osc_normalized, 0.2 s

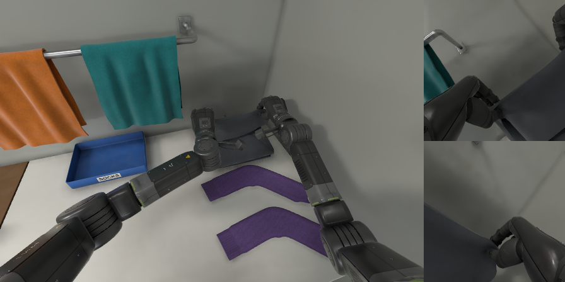R 690 -269 976, 72 8 -69, 68 7 73, 2, tips 16 35 124, 22 53 126, 7 52 127, -13 48 122, -27 49 110. L 642 -51 977, 73 0 -68, -68 0 -73, 3, tips 16 -33 124, 21 -52 126, 3 -50 126, -12 -48 122, -28 -88 110. Base. Head -6 45. Camera 78 -10 1447, 70 -7 -71, -10 -99 0

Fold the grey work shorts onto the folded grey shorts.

[-0.042, -0.011, -0.031, -0.005, 0.007, 0.002, 1.00, 0.000, 0.000, 0.000, 0.000, 0.000, 0.000, 0.000, 0.000, 0.000, 0.000, 0.000, 0.000, 0.000, 0.000, 0.000, -0.041, -0.011, -0.034, -0.001, 0.006, 0.000, 1.00, 0.000, 0.000, 0.000, 0.000, 0.000, 0.000, 0.000, 0.000, 0.000, 0.000, 0.000, 0.000, 0.000, 0.000, 0.000, 0.000, 0.000, 0.000, 0.000, 0.000]
